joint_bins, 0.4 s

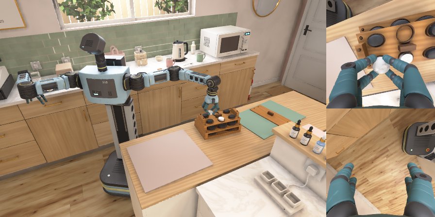R joints 98 26 84 116 83 89 -52, 78 -591 182, 0 0 -100, 0 100 0, 112, tips 19 -66 131, 19 66 131, -19 66 131, -19 -66 131. L joints 87 128 -85 75 -88 93 51, 89 726 176, 1 -1 -100, -24 97 -1, 10, tips 19 11 128, 19 -15 129, -19 -11 128, -19 17 130. Torso joints 681. Base. Camera 1211 612 916, -83 -15 -54, -15 99 -4

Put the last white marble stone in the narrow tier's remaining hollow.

128 128 128 128 128 128 128 255 128 128 128 128 128 128 128 128 128 128 128 128 135 115 112 66 127 119 103 0 128 128 128 128 128 128 128 128 128 128 128 128 128 128 128 128
